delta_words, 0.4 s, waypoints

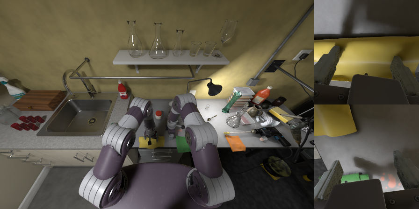R 113 845 422, 0 100 0, -1 0 100, 94. L -49 864 377, 0 100 0, 98 0 -22, 94. Base. Head 0 48. Camera 1695, 0 74 67, 100 0 0

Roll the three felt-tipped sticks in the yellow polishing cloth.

R right 0 L down 1 tipaway 0 B500500500
